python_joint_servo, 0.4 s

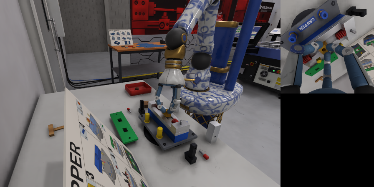R joints -23 14 -13 115 21 35 -17, 512 136 105, 27 21 -94, 93 19 31, 13, tips 0 -20 146, 5 3 145, -15 9 145. Torso joints 488. Base. Camera 899 411 394, -60 -67 -44, -75 66 2
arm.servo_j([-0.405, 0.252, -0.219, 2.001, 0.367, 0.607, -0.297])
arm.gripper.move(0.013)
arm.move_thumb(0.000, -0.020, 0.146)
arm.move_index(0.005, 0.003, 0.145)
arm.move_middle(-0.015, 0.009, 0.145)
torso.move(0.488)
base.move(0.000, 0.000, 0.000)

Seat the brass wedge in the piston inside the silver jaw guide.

arm.servo_j([-0.398, 0.305, -0.253, 1.921, 0.428, 0.740, -0.339])
arm.gripper.move(0.000)
arm.move_thumb(0.000, -0.015, 0.144)
arm.move_index(0.002, 0.001, 0.143)
arm.move_middle(-0.009, 0.002, 0.141)
torso.move(0.487)
